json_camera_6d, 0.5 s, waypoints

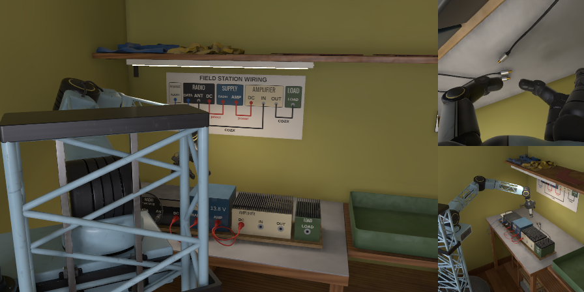R -93 141 1659, 12 90 41, -67 -23 70, 29, tips 0 -27 158, 30 124 157, 0 25 160, -30 124 157. Base. Camera 636, 1 -97 -24
{"arm": {"position": [-0.093, 0.141, 1.659], "rotation": [-0.730, 0.364, -0.578, -0.673, -0.233, 0.702], "gripper": 0.029, "thumb": [0.000, -0.027, 0.158], "index": [0.030, 0.124, 0.157], "middle": [0.000, 0.025, 0.160], "ring": [-0.030, 0.124, 0.157]}, "base": [0.000, 0.000, 0.000]}

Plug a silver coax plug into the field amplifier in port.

{"arm": {"position": [-0.089, 0.195, 1.662], "rotation": [-0.956, 0.293, -0.027, -0.111, -0.273, 0.956], "gripper": 0.029, "thumb": [0.000, -0.027, 0.158], "index": [0.030, 0.124, 0.157], "middle": [0.000, 0.025, 0.160], "ring": [-0.030, 0.124, 0.157]}, "base": [0.000, 0.000, 0.000]}
